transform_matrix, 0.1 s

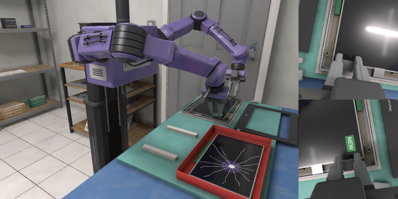R 490 67 53, -1 42 -91, 100 4 0, 23. L 480 326 53, 3 -42 -91, -100 -5 -1, 23. Base. Camera 738 -746 400, -55 76 -35, 81 59 -1
right matrix: -0.037 0.999 -0.014 0.490 0.905 0.039 0.424 0.067 0.424 0.003 -0.905 0.053; gripper: 0.023
left matrix: 0.043 -0.999 0.027 0.480 -0.906 -0.050 -0.421 0.326 0.422 -0.006 -0.907 0.053; gripper: 0.023
base: 0.000 0.000 0.000

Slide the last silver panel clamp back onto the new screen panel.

right matrix: -0.036 0.999 -0.014 0.477 0.905 0.039 0.424 0.067 0.424 0.003 -0.906 0.041; gripper: 0.000
left matrix: 0.044 -0.999 0.017 0.466 -0.907 -0.047 -0.419 0.333 0.419 0.003 -0.908 0.041; gripper: 0.000
